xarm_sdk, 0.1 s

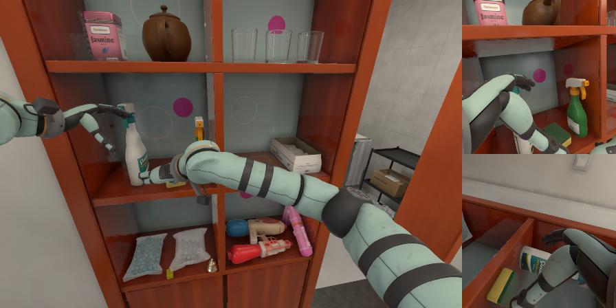R 593 76 1277, 80 4 -60, 0 100 7, 81, tips 13 -18 100, 18 96 100, 4 97 101. L 579 158 1428, 27 -72 -64, -91 2 -41, 81, tips 13 22 96, 18 -101 98, 4 -101 98. Head -10 22. Camera 93 -16 1558, 90 -17 -39, -18 -98 0
right.set_servo_cartesian([593.1, 75.9, 1277.1, 173.3, 53.0, 174.6])
right.set_gripper_position(850)
right.move_thumb(12.8, -17.6, 99.5)
right.move_index(17.8, 95.6, 100.1)
right.move_middle(3.6, 96.9, 101.3)
left.set_servo_cartesian([579.1, 158.2, 1427.8, -147.6, -40.4, -113.7])
left.set_gripper_position(850)
left.move_thumb(13.1, 22.2, 96.4)
left.move_index(17.8, -100.6, 97.5)
left.move_middle(3.6, -101.0, 98.2)
head.move(-10.5, 22.0)

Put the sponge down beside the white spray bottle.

right.set_servo_cartesian([585.3, 76.5, 1278.2, 173.5, 52.7, 174.9])
right.move_thumb(12.9, -18.1, 99.4)
right.move_index(17.9, 96.4, 100.2)
right.move_middle(3.7, 96.7, 101.4)
left.set_servo_cartesian([579.5, 158.8, 1427.5, -147.7, -40.3, -113.7])
left.move_thumb(13.0, 22.3, 96.3)
left.move_index(17.9, -100.6, 97.7)
left.move_middle(3.3, -101.8, 97.8)
